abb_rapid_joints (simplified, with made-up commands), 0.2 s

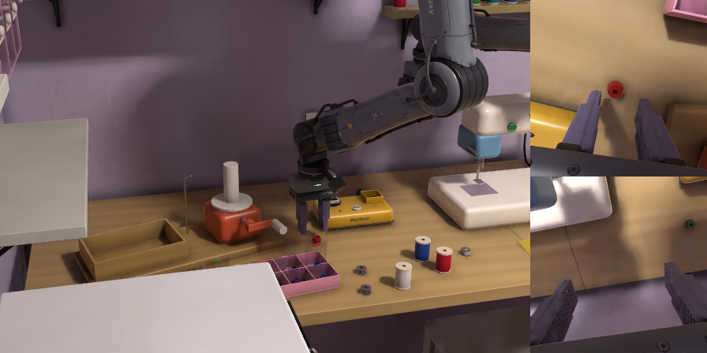R joints 16 -9 -29 73 -10 -91 40, 463 16 205, 0 0 -100, 0 100 0, 94. L joints -17 -10 27 86 1 -66 -23, 249 353 37, 0 0 -100, -11 99 0, 38. Torso joints 667. Base. Camera -1096 752 748, 90 -20 -39, -22 -98 -1
T_ROB_R: MoveAbsJ [15.9,-9.3,-28.8,72.7,-9.5,-91.1,39.7], v10, fine, tool0;
T_ROB_R: g_MoveTo 94.0;
T_ROB_L: MoveAbsJ [-16.9,-9.7,27.0,85.6,0.9,-66.0,-23.4], v10, fine, tool0;
T_ROB_L: g_MoveTo 38.1;
Set_torso [667.5];
Set_base [0.0,0.0,0.0];

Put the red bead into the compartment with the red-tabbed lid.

T_ROB_R: MoveAbsJ [16.0,-9.3,-28.8,72.6,-9.5,-91.1,39.7], v10, fine, tool0;
T_ROB_L: MoveAbsJ [-17.6,-9.6,25.9,84.2,1.8,-64.3,-23.1], v80, fine, tool0;
